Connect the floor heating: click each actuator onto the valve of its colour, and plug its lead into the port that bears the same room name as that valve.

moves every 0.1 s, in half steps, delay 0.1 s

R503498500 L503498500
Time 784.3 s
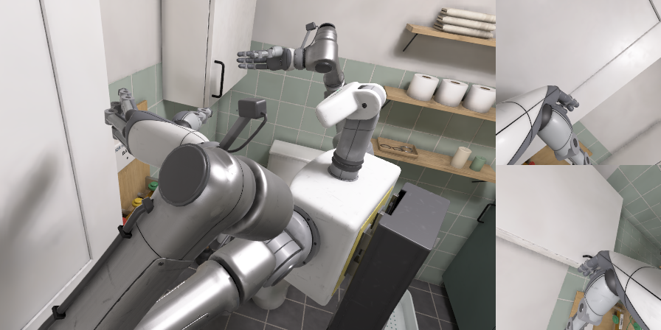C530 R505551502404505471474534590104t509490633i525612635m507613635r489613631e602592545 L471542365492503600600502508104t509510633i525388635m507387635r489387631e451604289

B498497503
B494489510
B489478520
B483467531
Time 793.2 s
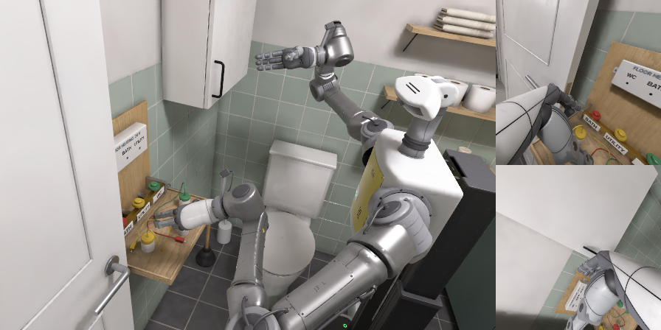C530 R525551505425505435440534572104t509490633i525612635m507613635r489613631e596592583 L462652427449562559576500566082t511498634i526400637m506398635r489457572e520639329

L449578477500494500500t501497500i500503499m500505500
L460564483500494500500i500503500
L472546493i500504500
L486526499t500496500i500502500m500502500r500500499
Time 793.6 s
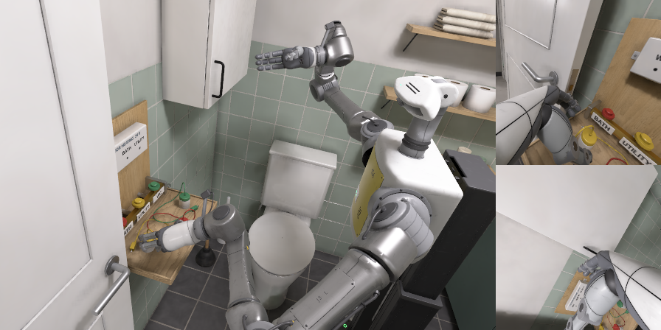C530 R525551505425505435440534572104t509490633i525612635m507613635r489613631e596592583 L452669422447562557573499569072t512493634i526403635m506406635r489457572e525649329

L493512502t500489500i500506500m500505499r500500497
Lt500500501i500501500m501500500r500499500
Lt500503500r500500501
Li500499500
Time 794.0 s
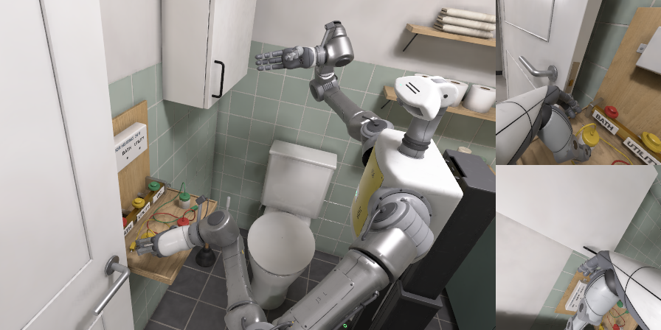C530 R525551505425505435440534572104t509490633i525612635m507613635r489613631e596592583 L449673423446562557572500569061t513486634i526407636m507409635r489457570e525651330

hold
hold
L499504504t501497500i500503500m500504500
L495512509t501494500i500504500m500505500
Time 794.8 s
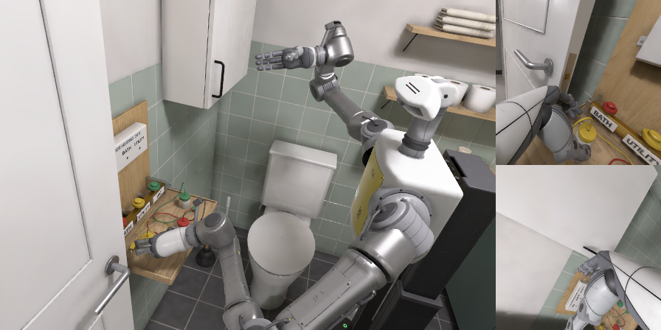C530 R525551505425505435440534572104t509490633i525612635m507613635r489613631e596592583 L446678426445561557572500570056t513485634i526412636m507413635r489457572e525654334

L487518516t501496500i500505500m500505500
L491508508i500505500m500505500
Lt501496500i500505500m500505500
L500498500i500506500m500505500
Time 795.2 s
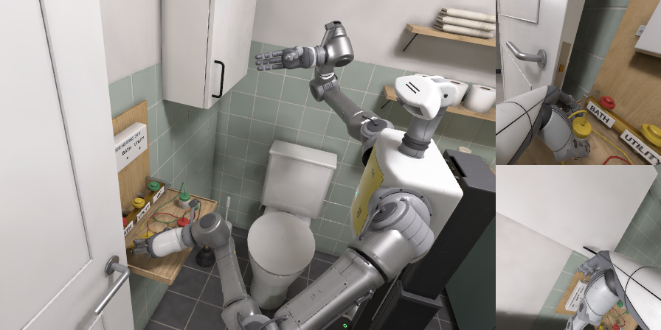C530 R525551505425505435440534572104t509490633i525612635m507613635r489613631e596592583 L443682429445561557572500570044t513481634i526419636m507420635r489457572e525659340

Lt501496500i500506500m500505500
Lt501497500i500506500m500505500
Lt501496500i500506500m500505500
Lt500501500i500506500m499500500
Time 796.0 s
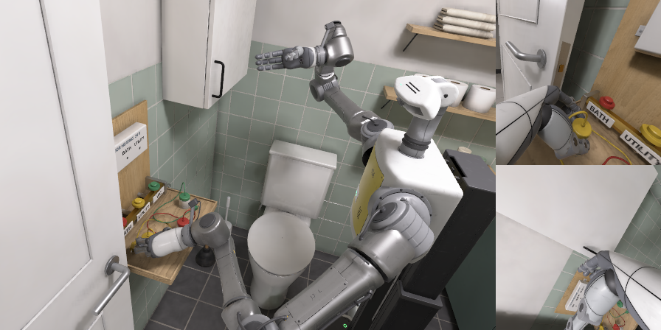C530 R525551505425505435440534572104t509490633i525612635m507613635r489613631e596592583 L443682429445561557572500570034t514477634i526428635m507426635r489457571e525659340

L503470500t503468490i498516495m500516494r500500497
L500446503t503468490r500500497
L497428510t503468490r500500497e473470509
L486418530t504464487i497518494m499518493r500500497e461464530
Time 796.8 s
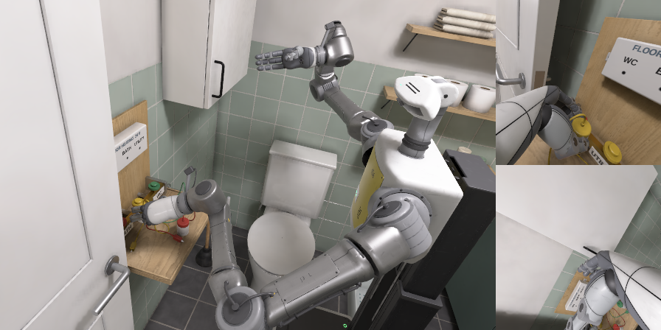C530 R525551505425505435440534572104t509490633i525612635m507613635r489613631e596592583 L437660443445561557572500570031t514475634i525428635m506427635r489456563e515650350

L460476588t505457483r500499498e469480596
L471492569t506455481i497525491m500524490e482488577
L480504548t506454481m500525490r500498499
L490508522t506454481
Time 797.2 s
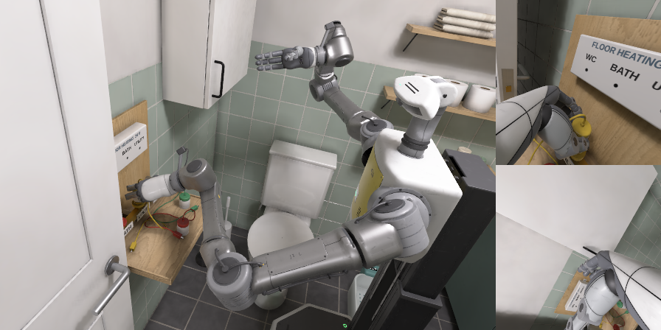C530 R525551505425505435440534572104t509490633i525612635m507613635r489613631e596591583 L429656460445562556572500570031t514476634i526429635m506427635r489455561e508646369

L496508505t506454481i497525491
L501504498t506453480m498525489
Lt506453480i496525491
Lt506453480i495525491
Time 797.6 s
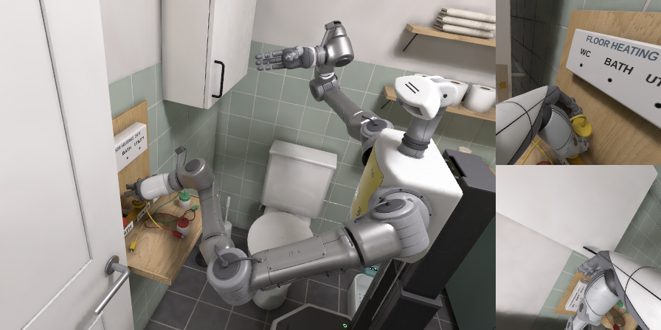C530 R525551505425505435440534572104t509490633i525612635m507613635r489613631e596591583 L428658462445561556572500570031t514476634i527430636m508427636r489453560e508646372

Lt506453480
Lt506453480
Lt506452480m498526489
Lt506452480i496526490
Lt506452480
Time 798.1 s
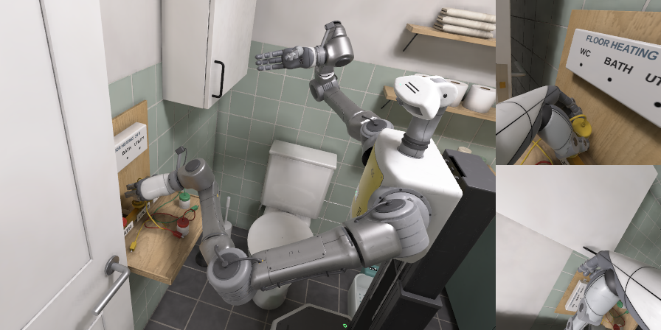C530 R525551505425505435440534572104t509490633i525612635m507613635r489613631e596591583 L428658462445561557572500570031t514476634i526430636m508428636r489453560e508646373

Lt506452480
L501502496t506452480
L499506494t506452480
L501512493t506452480
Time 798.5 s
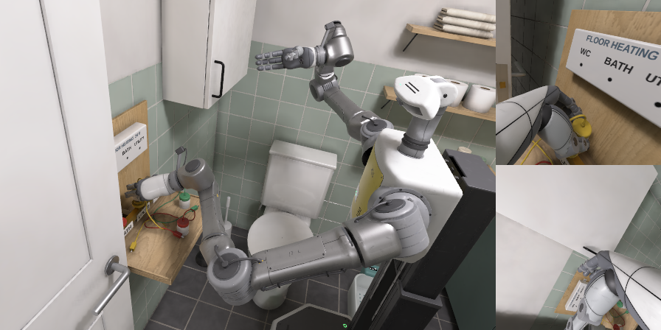C530 R525551505425505435440534572104t509490633i525612635m507613635r489613631e596591583 L428658462445561557572500570031t514476635i525430636m508428636r489453560e508646372

L501516493t506452480
L501522496t506452480
L501524498t506452480
L503528497t506452480e504508501
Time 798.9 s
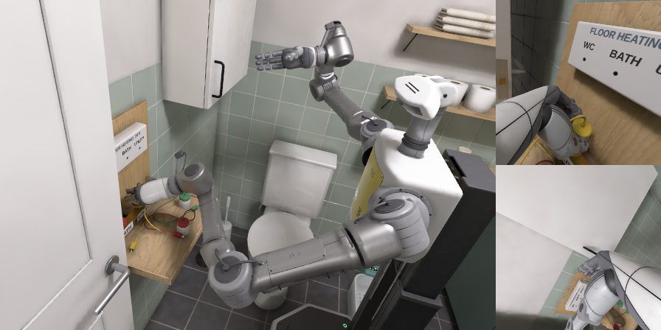C530 R525551505425505435440534572104t509490633i525612635m507613635r489613631e596591583 L427662461445561556572500570031t514477635i525430636m508428636r489453560e509648372

L501536496t506452480
L500542497t506452480
L501544496t506452480
Lt506452480
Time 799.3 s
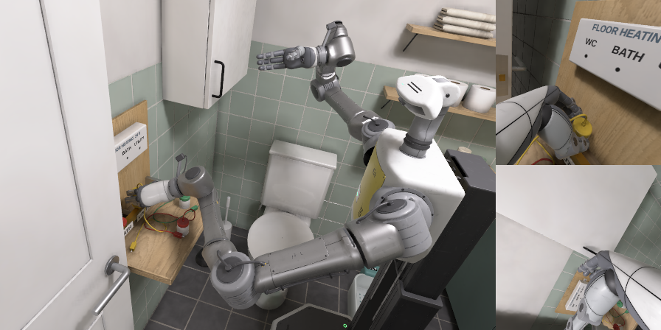C530 R526551505425505435440534572104t509490633i525612635m507613635r489613631e596592583 L427663461444559557572501570031t514476634i526429636m508428636r489453560e510649372

Lt506453480
Lt506453480
Lt506452480
Lt506453480
L501538496t506453480
L501530496t506453480
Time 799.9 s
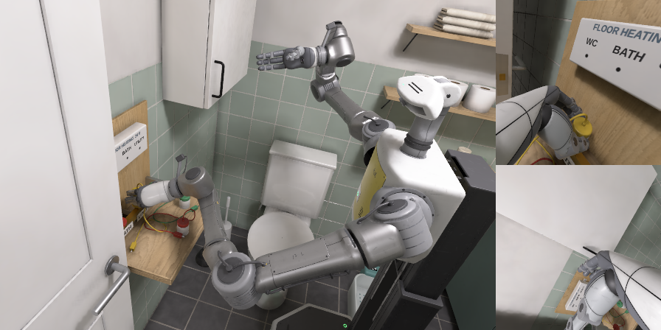C530 R526551505425505435440534572104t509490633i525612635m507613635r489613631e596592583 L428663461443559557572501570031t514476634i526429636m508427636r489453560e510649372

L501516496t506453480
L501502496t506452480
L501496496t506452480
L501490496t506452480
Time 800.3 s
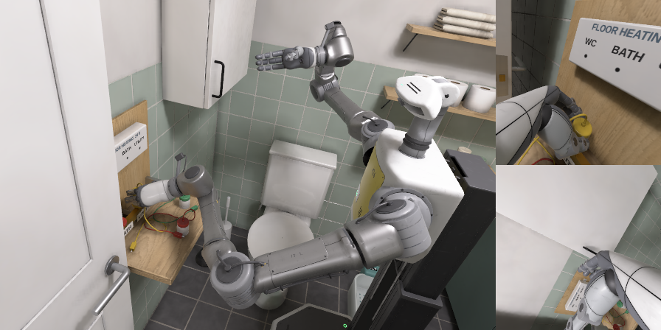C530 R525551505425505435440534572104t509490633i525612635m507613635r489613631e596592583 L427663461445561557572500570031t514476634i526430636m508428636r489453560e510649372

Lt506452480
Lt506452480
Lt506451480
Lt506451480
Lt506451480
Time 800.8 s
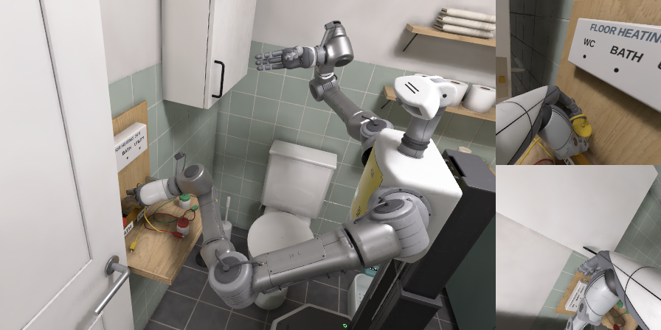C530 R525551505425505435440534572104t509490633i525612635m507613635r489613631e596591583 L427662461445561556572500570031t514477635i525430636m508428636r489453560e510649372

Lt506451480i497526490m498526488
Lt506452481m498525489
Lt504465489i498514495m499515494r500501502
L503494497t500492498i498493500m499494499r500501506
Lt498512499i500478500m500479499r500504508
Lt498516499i501475499m499477499r500502508
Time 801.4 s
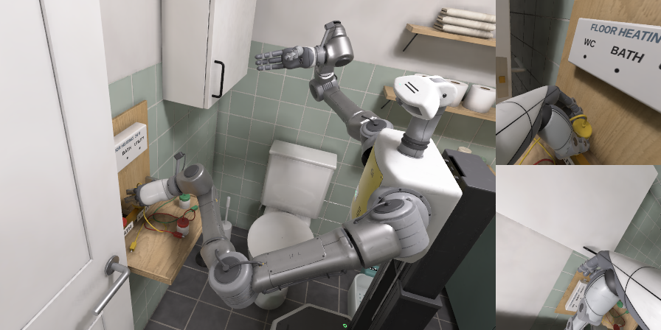C530 R525551505425505435440534572104t509490633i525612635m507613635r489613631e596591583 L427662461445561557572500570033t514477635i527430636m507427636r489454562e510649372

L502500494t497518499i499480499
Lt499508499i498493499m500494499r500500503e497496500
L504502495t500501500
L506496492m500501500
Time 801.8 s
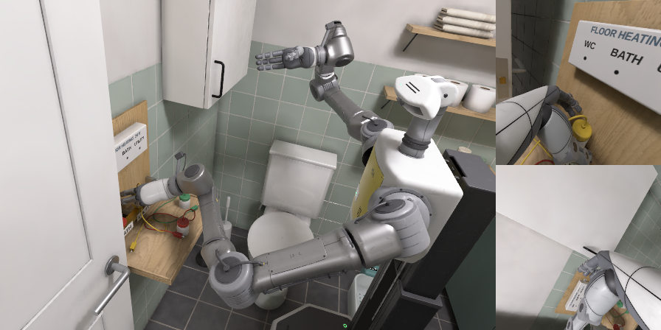C530 R525551505425505435440534572104t509490633i525612635m507613635r489613631e596591583 L427662461445561556572500570073t511494633i526405635m506405635r489456570e509648372

L513488487i500501500
L521478481
L530472473500502500500
L543472465500506500500
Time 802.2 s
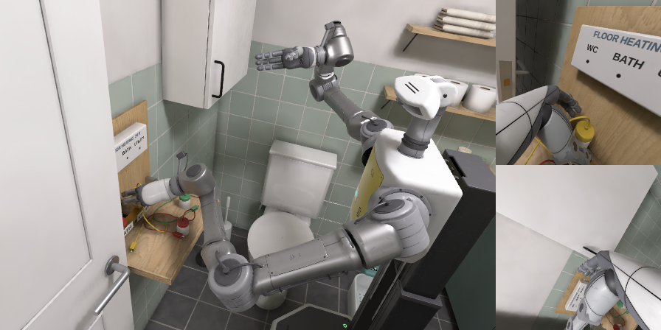C530 R525551505425505434440534572104t509490633i525612635m507613635r489613631e596591583 L430659458445561557572500570070t512492634i526406635m507406635r489457571e510648367

L564490459500512500500e514504434
L583510454500520500500e526512416
L598532451498526499500e540522402
L607544450500530497500e553526396
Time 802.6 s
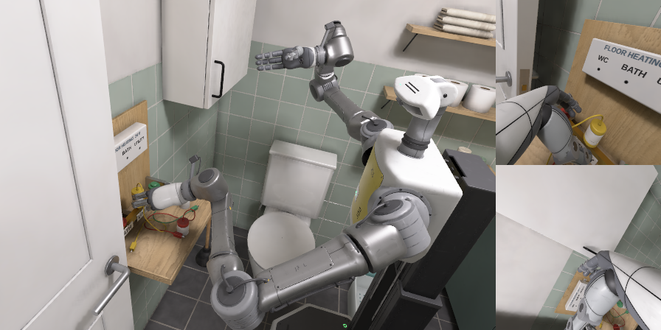C530 R525551505425505434440534572104t509490633i525612635m507613635r489613631e596592583 L445658450451561562579501562070t512492634i526406635m507406635r489457571e515650351

L608548451501530498500e558522398
L602548456501528498500e559514407
L579542471500524500500
L552534486500516500500
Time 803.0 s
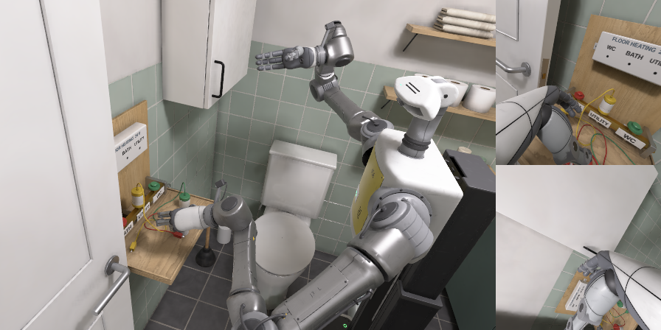C530 R525551505425505434440534572104t509490633i525612635m507613635r489613631e596592583 L464667442463561569588500547070t512492634i526406635m507406635r489457571e524654335

L527524496
L507514501500504497500
hold
hold
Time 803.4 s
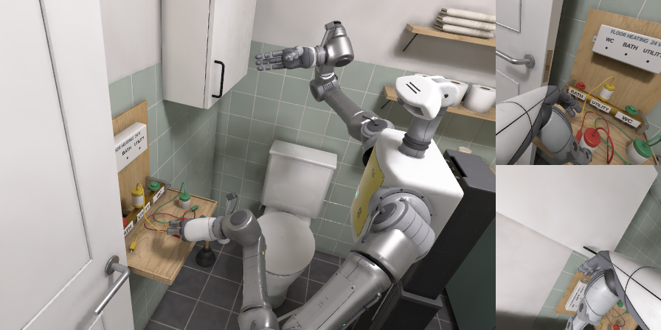C530 R525551505425505435440534572104t509490633i525612635m507613635r489613631e596592583 L471672441468562572591500541070t512492634i526406635m507406635r489457571e529656330

hold
hold
L503500500
hold
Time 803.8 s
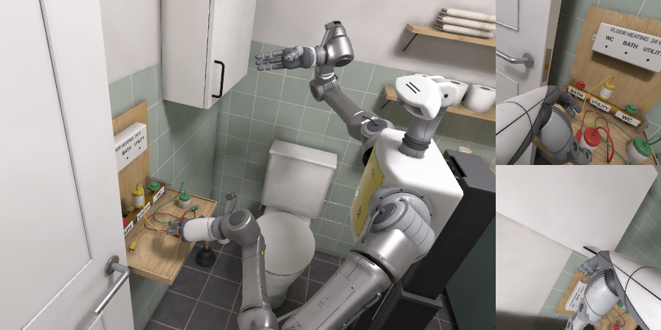C530 R525551505425505435440534572104t509490633i525612635m507613635r489613631e596592583 L471672441469562572592499540070t512492634i526406635m507406635r489457571e529655330

hold
hold
L499502502t501496500i500504500m500503500
L498508506t501495500i500506500m500505500
L496516515500500503500t501495500
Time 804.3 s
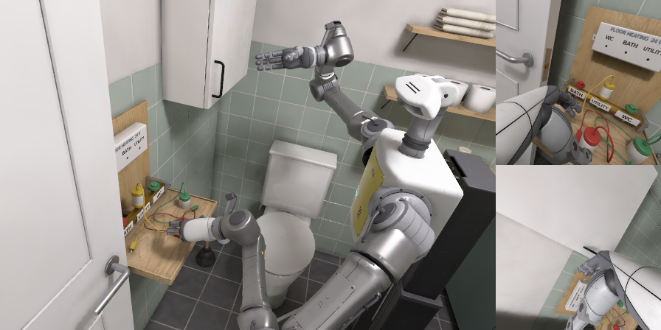C530 R525551505425505435440534572104t509490633i525612635m507613635r489613631e596592583 L471673441469562572592499540069t512492634i526407635m507406635r489457571e529656330

L492522522t501495500i500505500m500505500
L492526527t501496500i500505500m500505500e493516531
L492524527t501496500i500505500m500505500e492514529
L492520522t501496500i500505500m500505500e494514526
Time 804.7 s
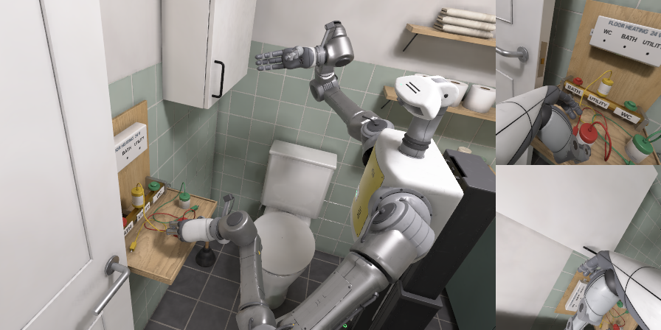C530 R525551505425505435440534572104t509490633i525612635m507613635r489613631e596592583 L469677445468562572592500540055t513485634i526414635m506413635r489457571e529659335

L492516519t501496500i500505500m500505500e496512525
L494510513t501496500i500505500m500505500e496508517
L498506509t501496500i500505500m500505500e497504513
L500502503i500504500m500505500e498502506
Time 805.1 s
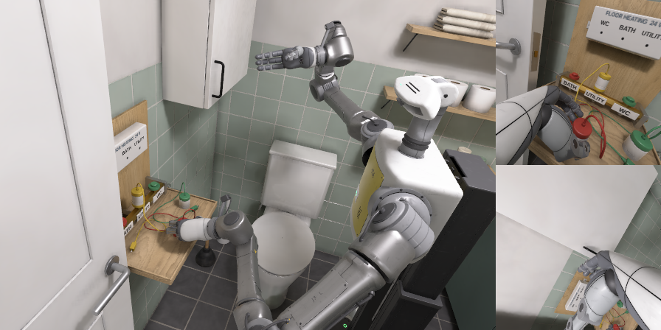C530 R525551505425505435440534572104t509490633i525612635m507613635r489613631e596592583 L467681450468562572592500540045t513481634i526420635m506419635r489457571e528661339

Lt500497500i500504500m500505500e499500504
Lt500497500i500504500m500505500
Lt501496500i500504500m500502500
Lt500501500i500505500m500499500
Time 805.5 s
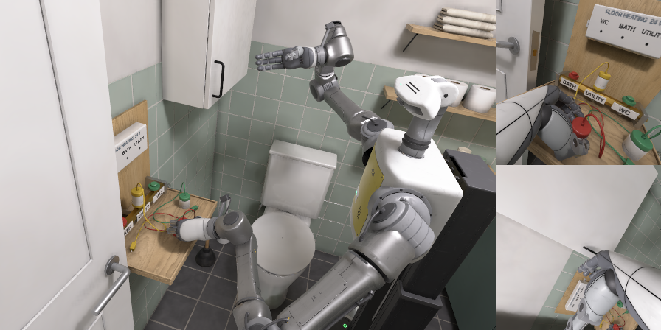C530 R525551505425505435440534572104t509490633i525612635m507613635r489613631e596592583 L467682450468562572592500540036t514478634i526426635m506425636r489457571e528662340

Lt500493499i500503499m500504498
Lt502476494i499510497m500512496r500499498
Lt503467491i498513496m500516495r500500497
L501496498t503469491i498514496m500514495r500500497
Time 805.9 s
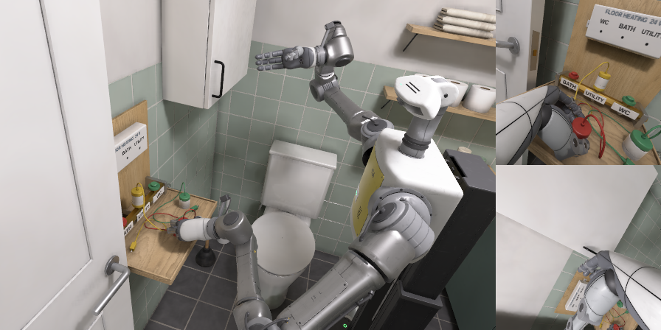C530 R525551505425505435440534572104t509490633i525612635m507613635r489613631e596592583 L467682450468562572592500540034t514477634i526427635m507426635r489457571e528662340

L501486498t503470491i498515496m499516495r500500497
L501472498t503470491r500500497
L500450497500498500500t503470491r500500497e480478502
L492432494500496500500t503470490r500499497e472468506
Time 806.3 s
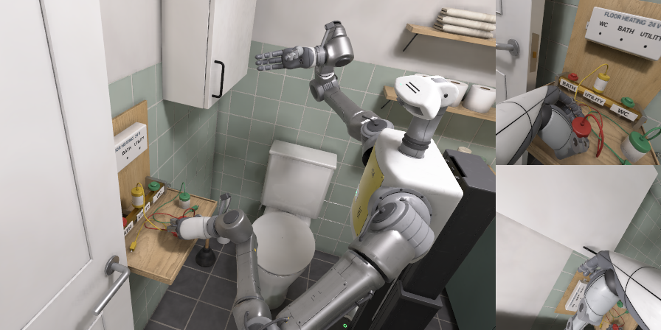C530 R525551505425505435440534572104t509490633i525612635m507613635r489613631e596592583 L467679450468561572592500540032t514475634i526428635m506426635r489456567e527661340

L470424489500490500500t503466488i497516495m500517493r500499497e467464512
L447428483500482500500t504462486i497518494m500519492r500499497e465464521
L425438478500474500500t505458483i497520493m500521491r500499497e465466528
L412448473502468501500t505458483e466470537
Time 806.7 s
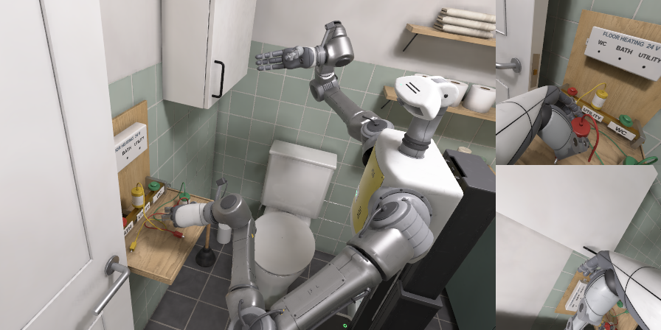C530 R525551505425505435440534572104t509490633i525612635m507613635r489613631e596592583 L460665448463562570588500547031t514475634i526428635m506426635r489455563e521654342

L403458471502466501500t504459483r500499498e466474542
L400466468500464500500t504459483r500499499e468478546
L397476469500464500500t504459483e470480553
L399486470499464502500t504459484e473482556
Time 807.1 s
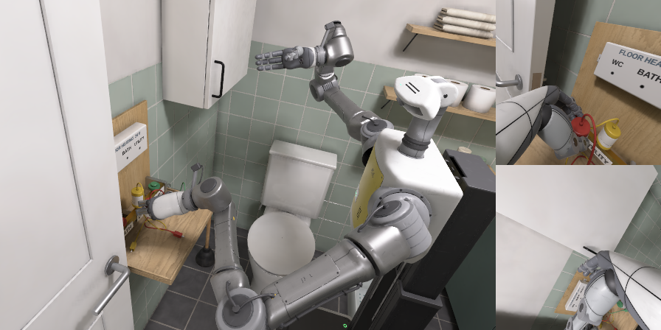C530 R525551505425505435440534572104t509490633i525612635m507613635r489613631e596592583 L440657442448561560575500566031t514475634i526428635m507426635r489454560e514648349

L418500475499470502500t504459483e480488551
L444510481499478502500t504459483
L472512487t505459483
L491510495t505459483
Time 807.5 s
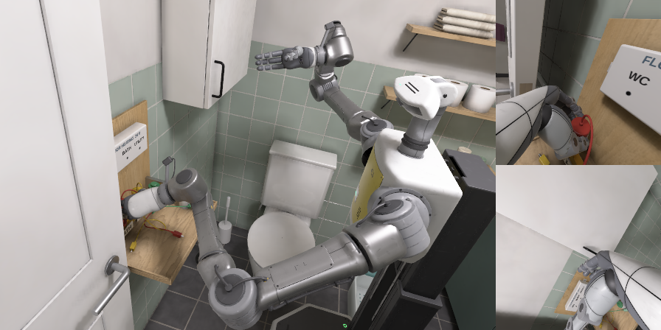C530 R525551505425505435440534572104t509490633i525612635m507613635r489613631e596591583 L422656437437562547560500580031t514475634i526429635m507426635r489454560e510645358

Lt505459483m498522490
Lt505459483
Lt505459483
Lt505459484
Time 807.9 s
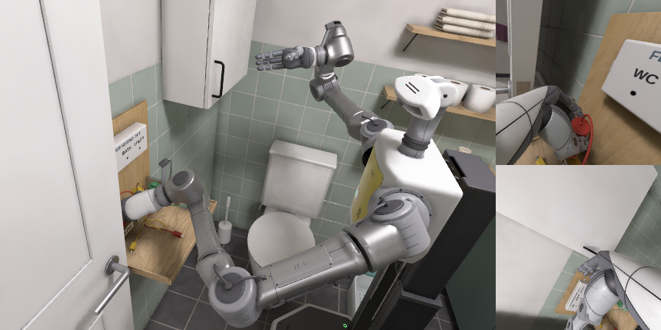C530 R525551505425505435440534572104t509490633i525612635m507613635r489613631e596591583 L420658436436561546559500581031t514475634i526428635m505426635r489454560e510646359

Lt504459484
Lt504459484
Lt504459483
Lt504459483
L503498497t504459484
L503502497t504459484
L501506498t504459484
L503512500t504459484
